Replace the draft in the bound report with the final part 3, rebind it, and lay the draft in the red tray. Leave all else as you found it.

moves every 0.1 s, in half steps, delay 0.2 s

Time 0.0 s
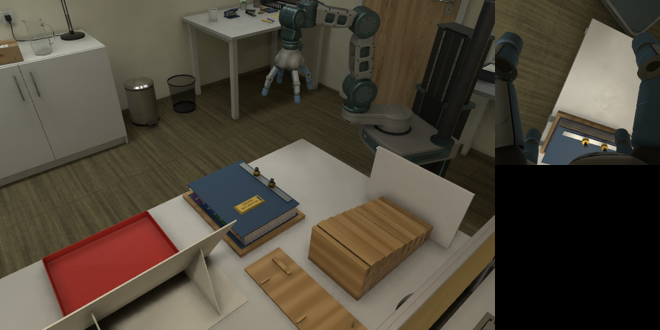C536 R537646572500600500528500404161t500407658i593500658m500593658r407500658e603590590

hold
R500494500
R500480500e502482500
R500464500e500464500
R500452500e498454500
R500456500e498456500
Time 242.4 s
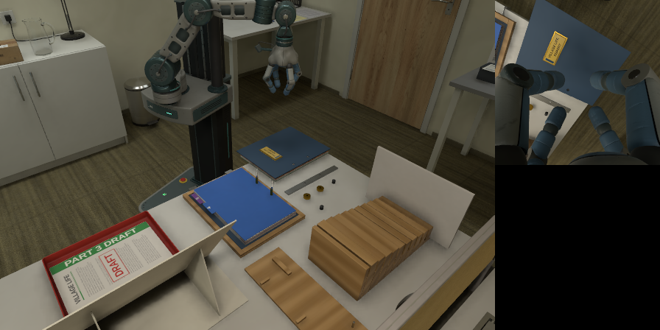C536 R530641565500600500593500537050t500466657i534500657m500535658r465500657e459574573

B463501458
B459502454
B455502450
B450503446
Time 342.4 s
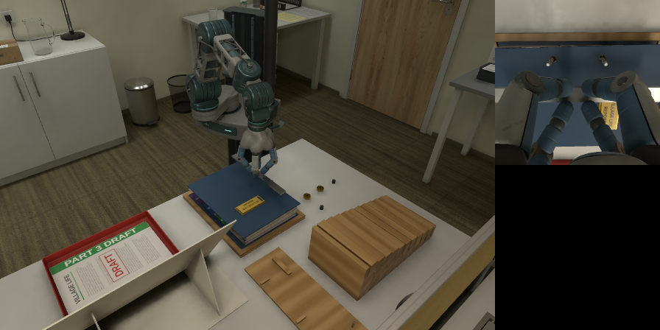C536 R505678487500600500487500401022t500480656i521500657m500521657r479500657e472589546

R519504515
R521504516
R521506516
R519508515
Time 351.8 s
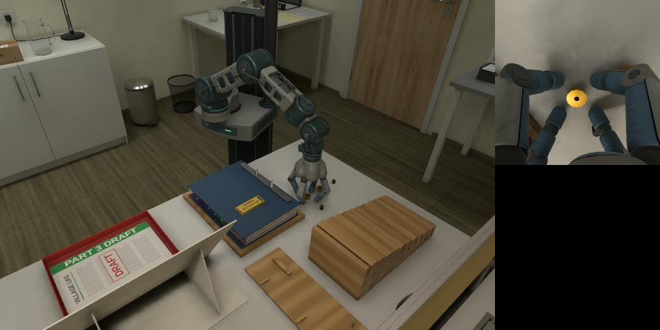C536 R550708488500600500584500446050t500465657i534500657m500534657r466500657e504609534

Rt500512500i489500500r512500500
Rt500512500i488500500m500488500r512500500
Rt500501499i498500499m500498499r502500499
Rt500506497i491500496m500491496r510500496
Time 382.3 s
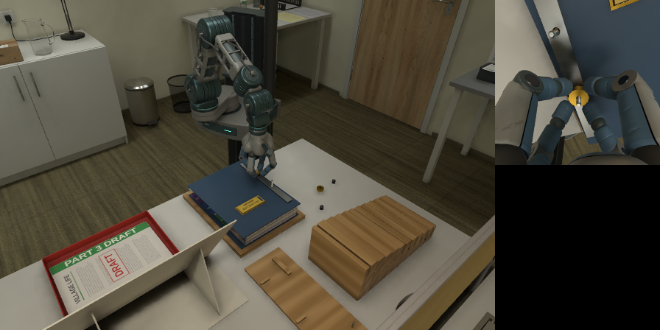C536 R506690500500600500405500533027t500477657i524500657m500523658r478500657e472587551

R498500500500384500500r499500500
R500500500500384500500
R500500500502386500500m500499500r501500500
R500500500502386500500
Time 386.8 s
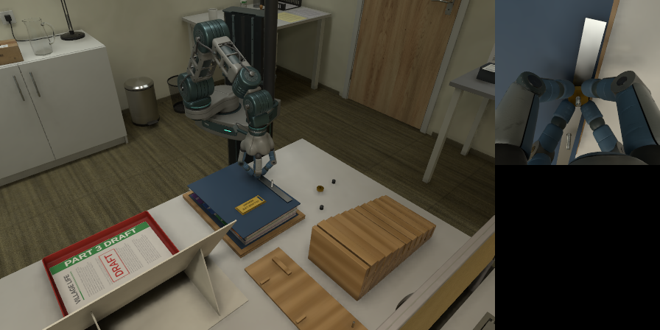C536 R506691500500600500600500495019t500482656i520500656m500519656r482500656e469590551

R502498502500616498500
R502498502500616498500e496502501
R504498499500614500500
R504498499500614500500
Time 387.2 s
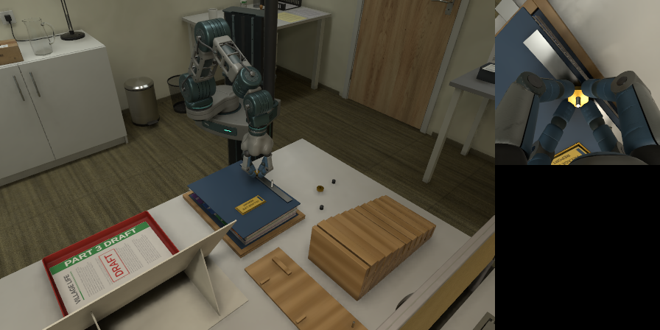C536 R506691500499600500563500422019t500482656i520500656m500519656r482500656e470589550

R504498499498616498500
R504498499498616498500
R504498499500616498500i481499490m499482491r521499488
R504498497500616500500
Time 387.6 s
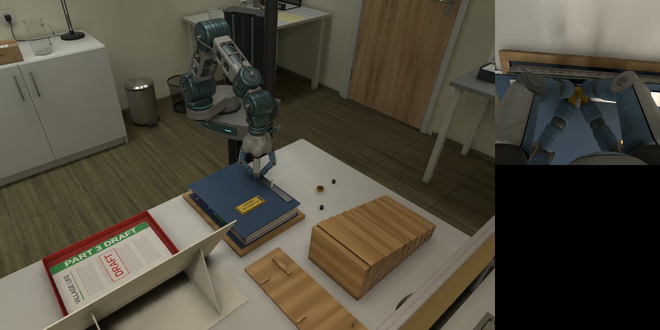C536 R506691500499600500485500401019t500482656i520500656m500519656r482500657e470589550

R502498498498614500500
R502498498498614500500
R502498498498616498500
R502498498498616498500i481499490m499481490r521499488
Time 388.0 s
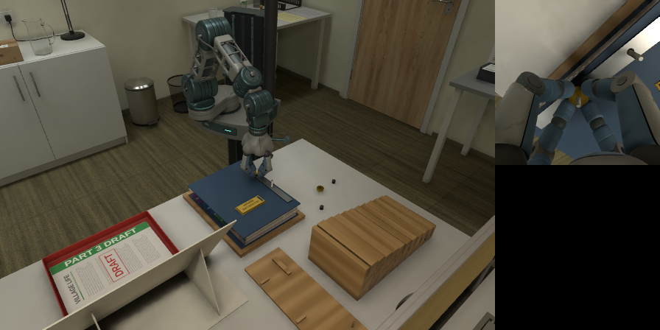C536 R506691500499600500417499445019t500482656i520500656m500520656r482500656e471588550

R502498498498616498500i481499490m499481490r521499488
R502498498500616500500i481499490m499481490r521499488e500502498
R500498498500610500500t500509495i485499493m499486493r516499491
R500498498500570500500t500503499i495500498m500495498r506500498
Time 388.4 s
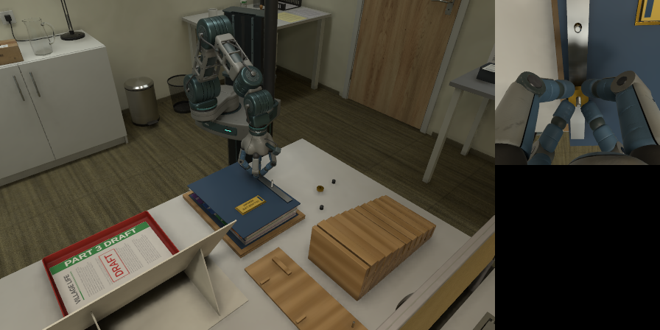C536 R506691500500600500403500524019t500482656i520500656m500520656r482500656e472587550

R500498498498518500500t500499500i501500500m500501500r499500500
R500498498500460500500t500497500i503500500m500503500r497500500
R500498500500422500500t500496500i504500500m500504500r496500500
R500500500500426500500
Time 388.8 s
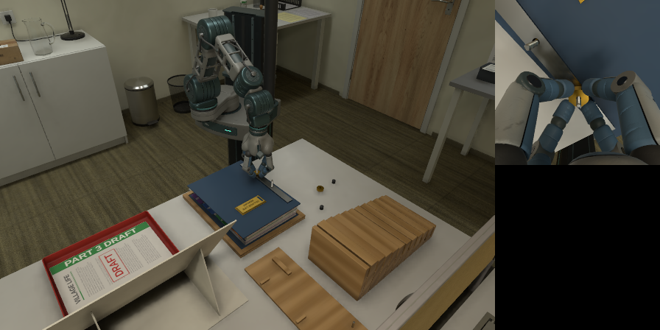C536 R506691500499600500426500567021t500481656i521500657m500521657r481500657e472587550

R500500500500448500500i501500500m500502500r497500500
R498500500500462500500t500497500i501500500m500501500r496500500
R500500500500464500500t500497500i501500500m500501500
R500498500500464500500t500497501i502500501m500502501
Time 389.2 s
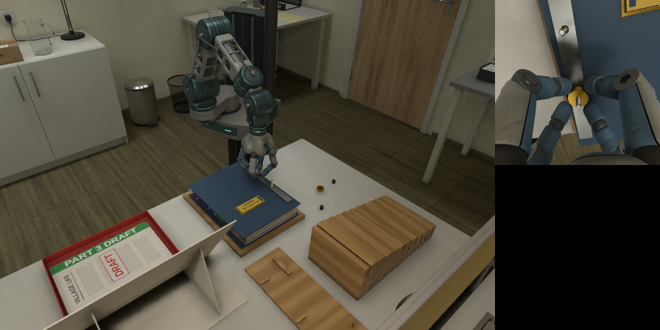C536 R506690500499600500404499527029t500477656i525500657m500525657r477500657e472587550

R500498500500460500500r498500500
R498500500500436500500
R500500500502410500500i501500500
R500500500502396500500
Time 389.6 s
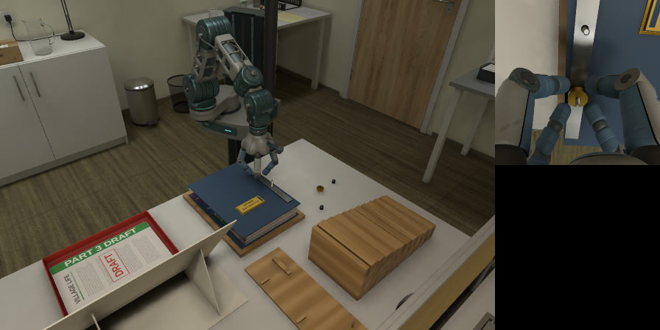C536 R506690500499600499400499500033t500474657i526500657m500526657r474500657e471587550

R500500500500394500500
R498500502500394500500
R500500500500394500500
R500500500500394500500
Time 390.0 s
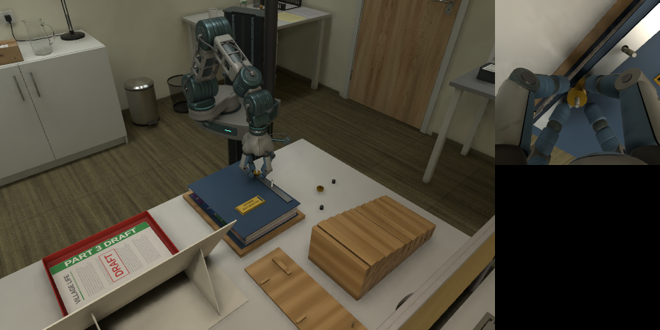C536 R506690500500600500424500435034t500474657i527500658m500526658r473500657e471588550

R500500500500392500500
R500500500500392502500
R500500500500394502500
R500500500500394500500
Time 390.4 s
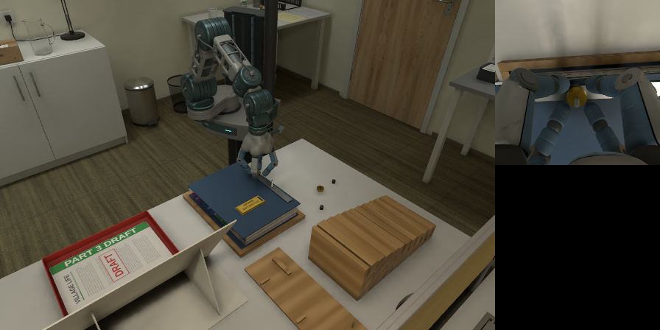C536 R506690500500600499491499400034t500474657i527500657m500526658r473500657e470588551

R500500500502392500500
R500500500500392500500e492510502
R500500500500394500500
R498500502500394500500
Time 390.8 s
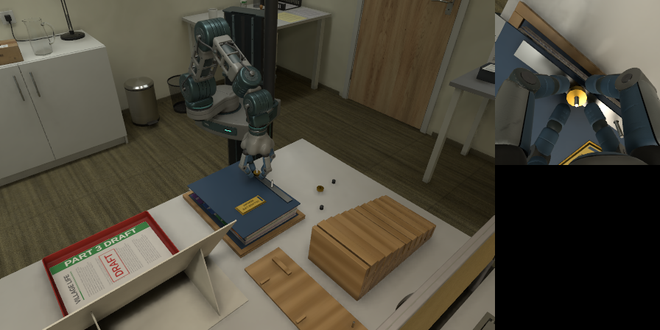C536 R506690500500600500563500423034t500474657i527500657m500526658r473500657e470589550

R500502500500394502500
R500502500500394502500
R500500500500394500500
R500498500500392500500
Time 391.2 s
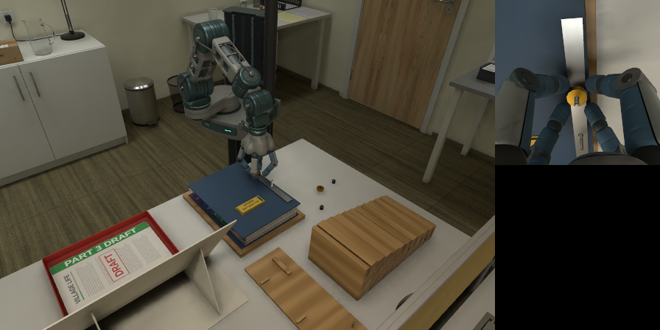C536 R506691500500600500599500489034t500474657i527500657m500526658r473500657e469590551

R500500500500392500500
R500500500500394500500
R500500500500400500500
R500500500500436500500
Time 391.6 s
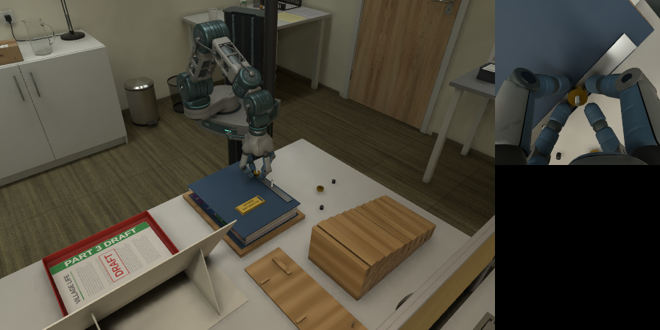C536 R506691500500600500579500562034t500474657i527500657m500526658r473500657e469591551

R500500500500476500500
hold
hold
Rt500505500i494500500m500495500r505500500
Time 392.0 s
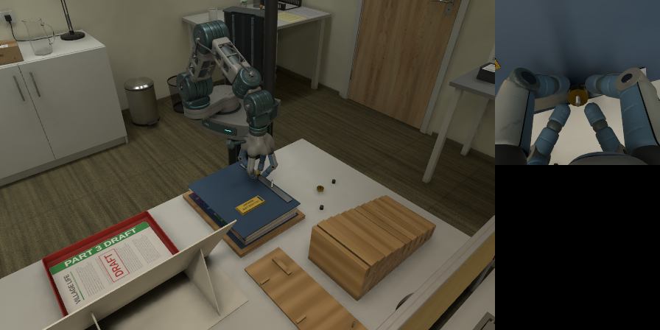C536 R506691500500600500541500591034t500474657i527500657m500526658r473500657e469591551

R498498502500502500500i490500500r510500500
R498498502500504500500t500505500i495500500m500494500
R500500500500512500500t500505500i495500500m500494500r504500500
R500500500500546500500t500505500i500500499m500495500r499500500
R500500500500582500500t500503498i493500497m500495497r506500497
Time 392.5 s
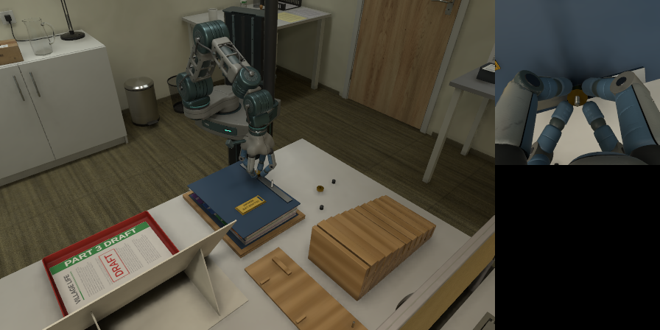C536 R506690500500600500543500590025t500478657i521500658m500522658r480500657e468591551

R500500500500604500500t500507496i485500493m500488493r514500493
R500500500500612500500t500512492i478500488m500480488r522500488
R500500500500616500500t500514492i476500487m500478487r524500487
R500498500500616500500m500480489r522500488e498502500
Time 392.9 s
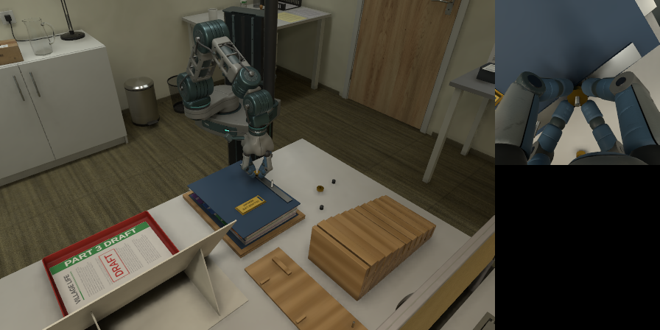C536 R506691500500600500581500559022t500479657i521500658m500520658r480500657e469590551

R500498500500614500500t500510495i481500490m500483491r519500490
R500498502500614500500t500508497i484500493m500487494r515500493
R500498500500614500500
R500498500500616500500t500510496i482500491m500485492r518500491
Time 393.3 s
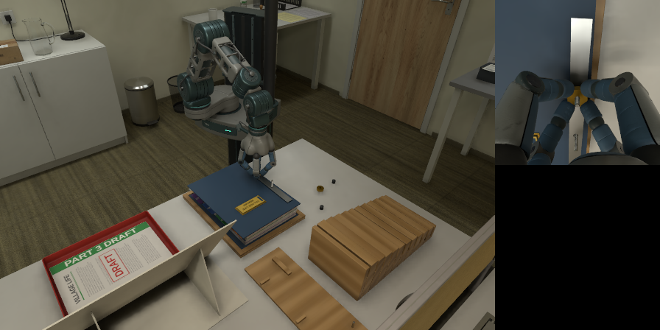C536 R506691500500600500598500480019t500481656i519500657m500518656r481500657e469590551

R500498500500616500500t500511495i480500489m500482491r521500489
R500500500500616500500t500513494i478500488m500480489r523500487
R500500500498616500500
R500498500498610500500
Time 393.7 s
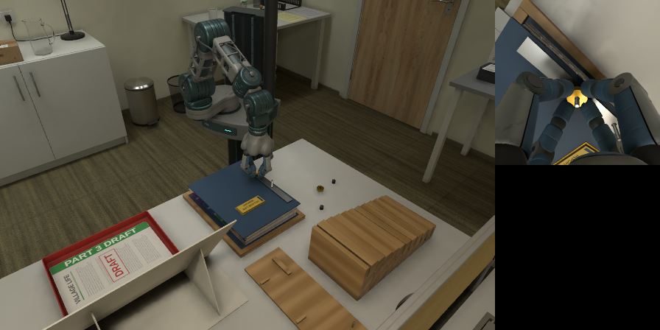C536 R506691500500600500552500415019t500481656i519500657m500519657r481500657e470589550

R500498500500586498500
R500500500500488500500
hold
hold
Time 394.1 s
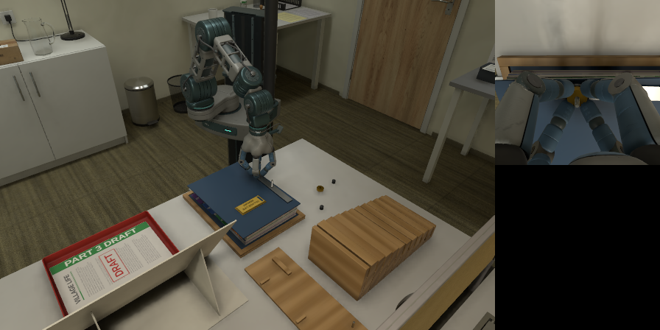C536 R506691500500600500482500402019t500481656i518500657m500519657r481500657e470588550

hold
hold
Rt500510495i482500491m499484492r519500490
Rt500504498i493500497m500494497r507500497
Rt500499500i501500500m500501500r499500500
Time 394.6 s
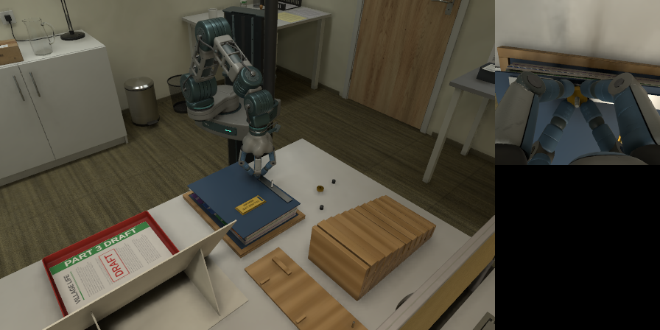C536 R506691500499600500500500400020t500480657i519500658m500519657r480500657e470588550

Rt500497500i503500500m500503500r497500500
Rt500495500i505500500m500505500r495500500
Rt500488500i513500499m500511500r489500499
Rt500490501i511500500r490500500
Rt500494501i508500500r493500500
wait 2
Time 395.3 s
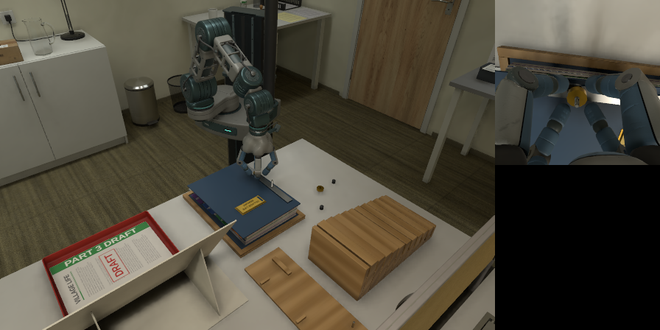C536 R506691500499600499500499400039t500470657i529500657m500528657r471500657e470588550

hold
R500496500
R500492500
R502482500500498500500
R504474499t500496500i503500500m500503500r497500500
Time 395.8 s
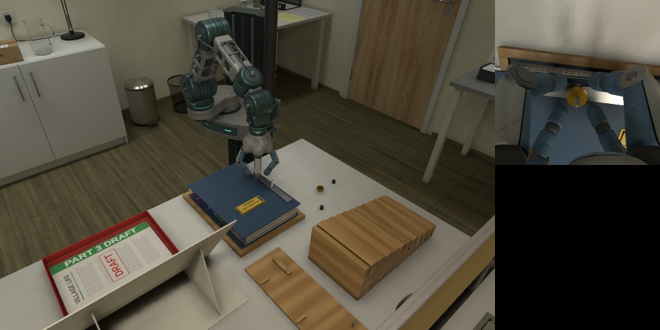C536 R506690500499600500500500400044t500469658i532500657m500531657r469500657e470588550

R514464499500492500500
R524458497500486500500t500497500r497500500
R540462494500478500500
R553470492500472500500
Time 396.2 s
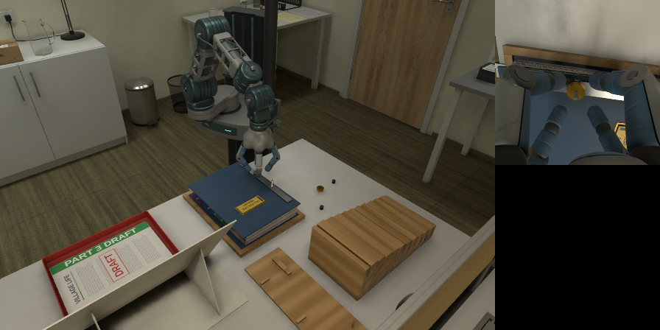C536 R507685500499600499503499400048t500466658i533500658m500533657r467500657e470587552

R564484492500468500500
R568494491500464500500
R568504491500462500500
R569510491500462500500
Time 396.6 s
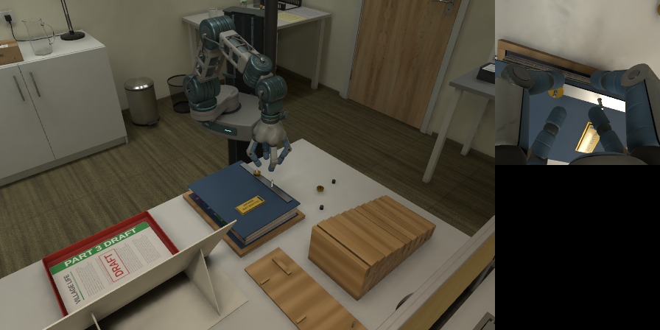C536 R518679498500600499522499402050t500465658i534500658m500534657r466500657e475588551

R569516491500464500500
R569518491500464500500
R569520491500462498500
R569520491500462498500
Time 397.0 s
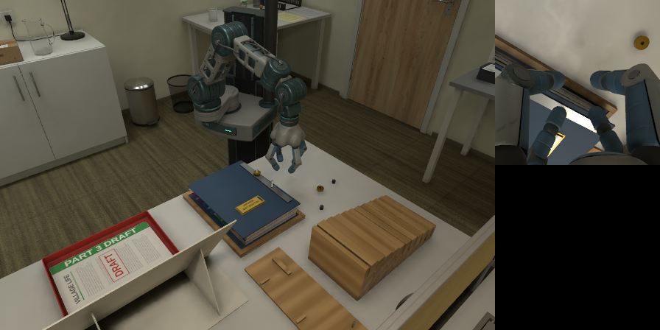C536 R532681496499600500547500412050t500465658i535500658m500534657r465500657e486592546

R569520491500462498500
R569520491500464500500
R569522491500464500500
R568522491500464498500
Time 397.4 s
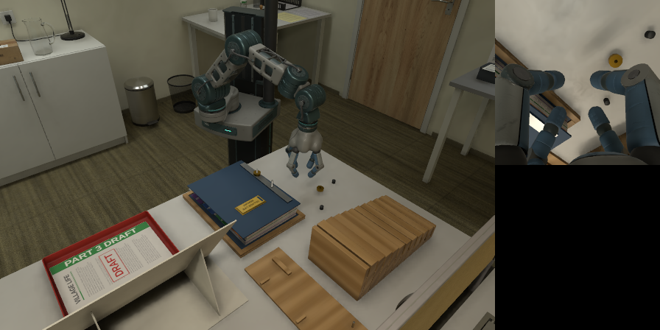C536 R547685494500600500570500428050t500465658i535500658m500534657r465500657e497598541

R560520492498466498500
R551516492498472498500
R538512495500480500500
R524510497500488500500
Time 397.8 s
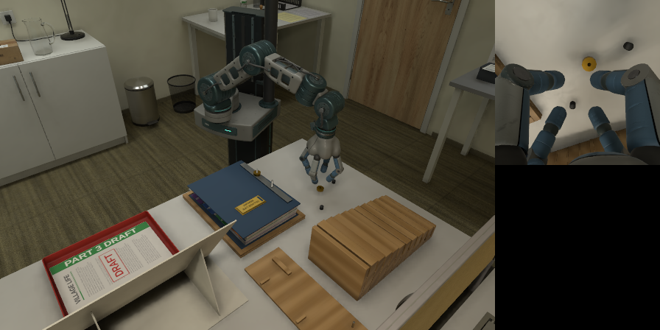C536 R560689492500600501586500448050t500465658i535500658m500534657r465500657e508605538

R512504500
R504500499498498498500
hold
R498500500
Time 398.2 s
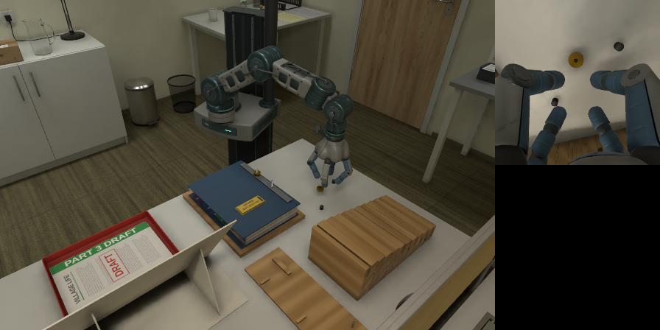C536 R566691492500600501591500458050t500465658i535500658m500534657r465500657e513608537

hold
R500502502
R497506505
R494514511
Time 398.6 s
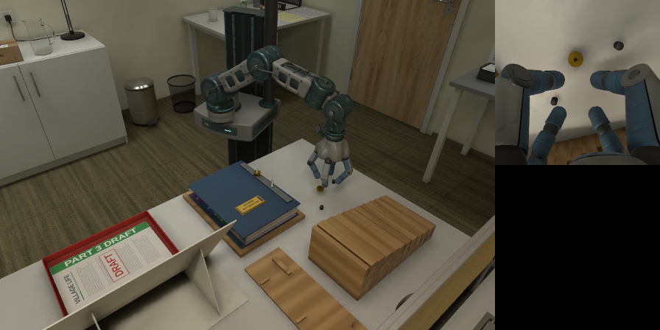C536 R566691492500600500591500458050t500465658i535500658m500534657r465500657e513608537

R491522518
R490530522
R488538525
R490540522e494510503
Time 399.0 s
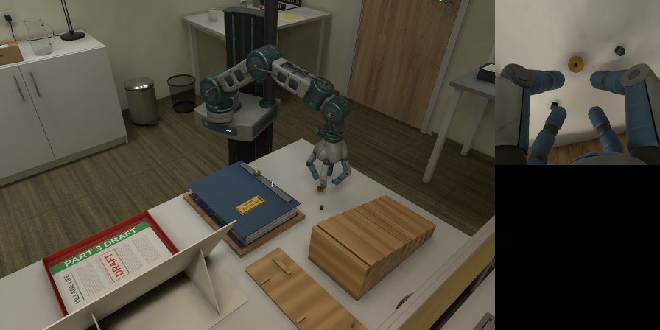C536 R565694494500600500591500458050t500465658i535500658m500534657r465500657e512607538

R493538516
R496534509
R499528506
R499522504
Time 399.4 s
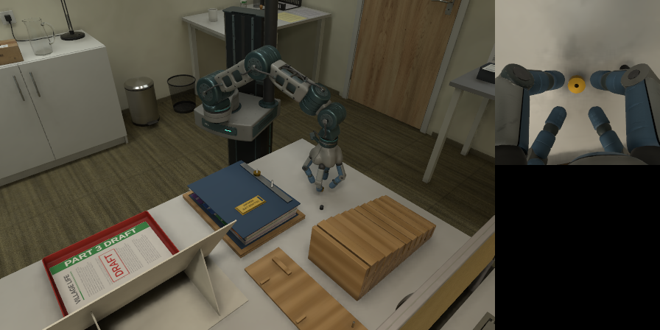C536 R563703498500600500591500458050t500465658i535500658m500534657r465500657e511609539

R498516500
R500510498
R500506500
hold
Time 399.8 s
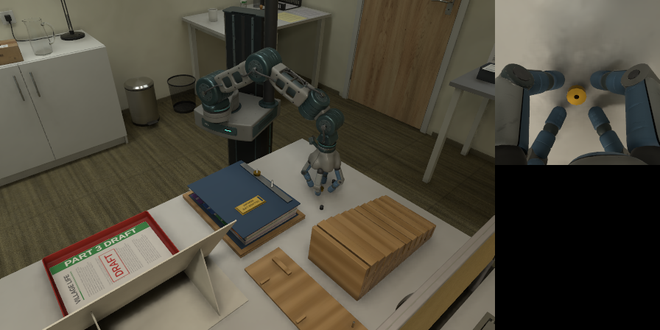C536 R563707499500600500591500458050t500465658i535500658m500534657r465500657e512610538

hold
hold
Rt500511500i489500500m500490500r511500500
Rt500512500i488500500m500489500r512500500
Rt500513500i488500500m500489500r512500500
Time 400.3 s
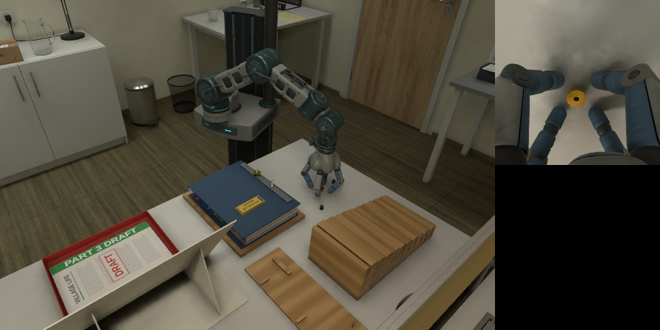C536 R563708499500600500591500458050t500465658i535500658m500534657r465500657e512611538

Rt500506500i489500500m500489500r511500500
Rt500506500i494500500m500496500r505500500
Rt500505500i495500500m500496501r505500500
Rt500506497i493500496m500494497r507500496
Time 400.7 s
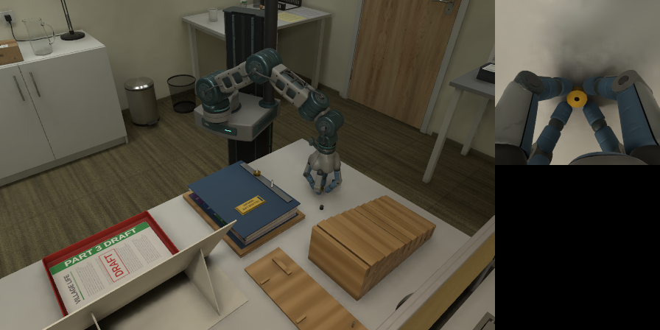C536 R563708499500600500591500458025t500479658i522500658m500523657r478500658e512611538

Rt500510494i484500491m500485492r516500491
Rt500515491i477500486m500477486r524500486
Rr523500487
Rt500513493i479500488m500479488
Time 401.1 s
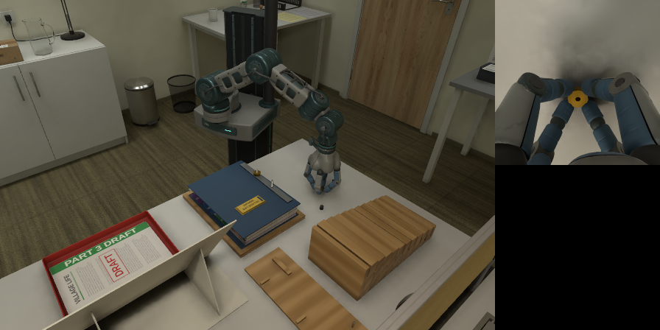C536 R563708499500600500591500458021t500481657i520500658m500521658r480500658e512611538

hold
hold
R500496500
R500492498
R498486498500498500500
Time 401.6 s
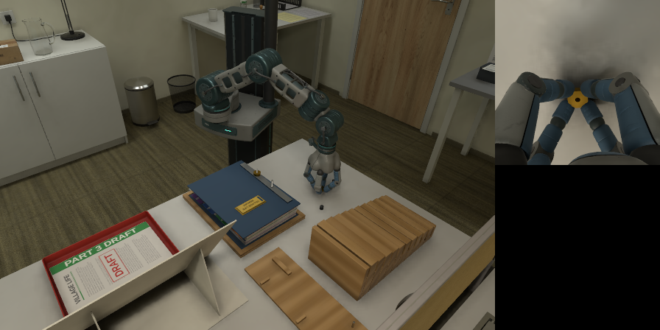C536 R563708499500600500591500458019t500482656i519500657m500520657r481500657e512611538

R496480499
R489472498500492500500
R482466493500484500500
R471464489500476500500
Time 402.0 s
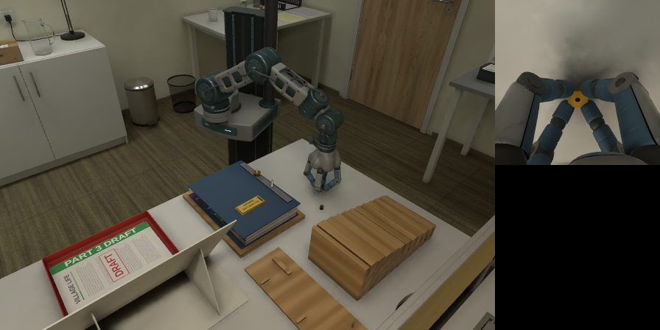C536 R563706499500600500591500459019t500482656i519500657m500520657r481500657e511609539

R462462485500470500500
R456462484502466502500
R456462482502464502500
R456464484500464500500
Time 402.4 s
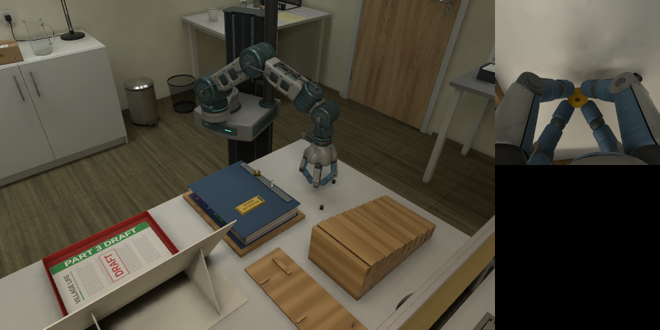C536 R558698497501600500597499474019t500482656i519500657m500520657r481500657e506605539

R454464484500464500500
R454464484500462500500
R456464482500462500500
R456464482500464500500
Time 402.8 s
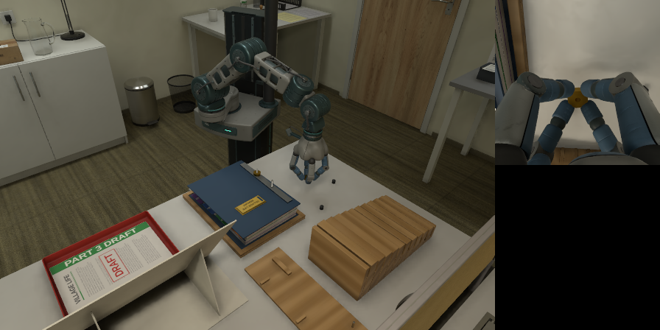C536 R548690493500600500600500500019t500482656i519500657m500520657r481500657e498601539

R456464482500464500500
R454470482500464502500
R454474484500462502500
R456482484500462500500
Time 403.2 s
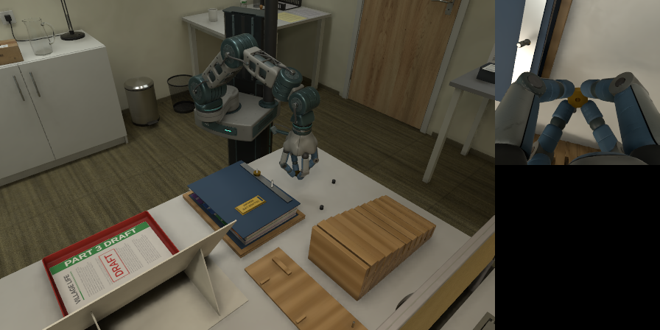C536 R539683489501600500596499527019t500482656i519500657m500520657r481500657e491598540

R456488484500464500500
R460494483500468500500
R467496488500474500500
R476498490500482500500
